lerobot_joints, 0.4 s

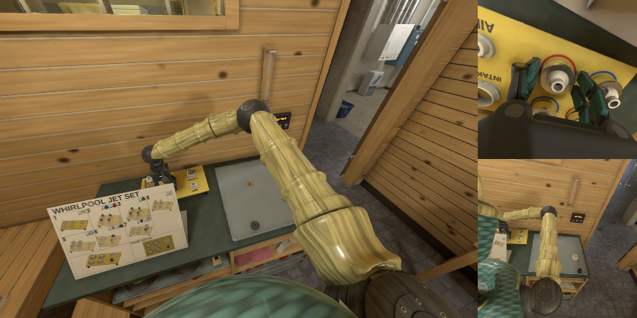R joints 100 9 60 82 -75 -64 -114, 789 119 83, 0 0 -100, -1 100 0, 67. Torso joints 716. Base. Head -22 40. Camera 130 -32 754, 71 -28 -64, -37 -93 0
{"j1.pos": 100.0, "j2.pos": 8.5, "j3.pos": 60.3, "j4.pos": 81.5, "j5.pos": -74.8, "j6.pos": -64.2, "j7.pos": -113.8, "grip.pos": 60, "t1.pos": 716.0, "forward.pos": 0.0, "left.pos": 0.0, "turn_left.pos": 0.0, "pan.pos": -21.7, "tilt.pos": 40.0}

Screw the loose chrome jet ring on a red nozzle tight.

{"j1.pos": 100.0, "j2.pos": 8.6, "j3.pos": 60.3, "j4.pos": 81.6, "j5.pos": -74.8, "j6.pos": -64.2, "j7.pos": -113.8, "grip.pos": 42, "t1.pos": 716.0, "forward.pos": 0.0, "left.pos": 0.1, "turn_left.pos": 0.0, "pan.pos": -21.6, "tilt.pos": 40.0}
